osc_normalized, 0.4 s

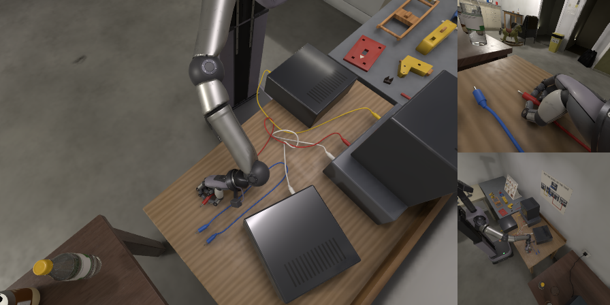R 458 -521 779, 21 -55 -81, -93 -38 1, 4, tips 15 27 91, 16 49 92, 5 37 62, -9 34 55. Base. Camera 651 -557 1560, -34 22 -92, 57 82 -2

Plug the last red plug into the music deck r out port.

[0.001, 0.003, -0.005, 0.000, 0.000, 0.000, 1.00, 0.002, 0.027, -0.020, 0.005, -0.025, -0.021, 0.000, 0.003, -0.016, 0.000, 0.001, -0.008, 0.000, 0.000, 0.000]
